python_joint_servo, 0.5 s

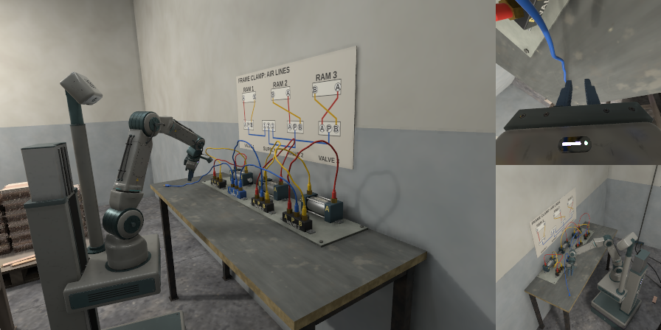R joints -37 17 11 98 25 56 56, 359 433 78, -16 41 -90, -39 -86 -32, 24. Torso joints 288. Base. Camera 227 -1091 429, 29 94 -20, 95 -30 -4
arm.servo_j([-0.644, 0.294, 0.188, 1.714, 0.428, 0.980, 0.979])
arm.gripper.move(0.024)
torso.move(0.288)
base.move(0.000, 0.000, 0.000)

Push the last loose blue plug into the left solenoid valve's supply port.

arm.servo_j([-0.682, 0.517, 0.251, 1.509, 0.639, 1.188, 1.229])
